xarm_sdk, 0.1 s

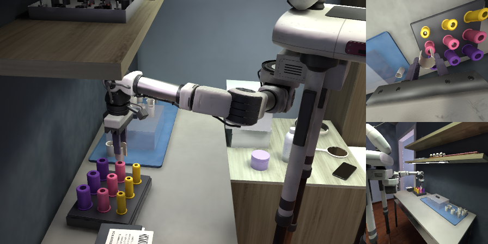R 606 410 946, 0 0 -100, -25 97 0, 37. Base. Camera -20 1201 1555, 41 -79 -46, -88 -47 3
arm.set_servo_cartesian([605.6, 410.0, 945.9, 179.9, 0.0, -165.8])
arm.set_gripper_position(287)
base.move(0.0, 0.0, 0.0)

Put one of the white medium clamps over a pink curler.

arm.set_servo_cartesian([603.5, 420.4, 941.4, 179.5, 0.1, -163.0])
arm.set_gripper_position(211)
base.move(-0.1, 0.2, 0.0)
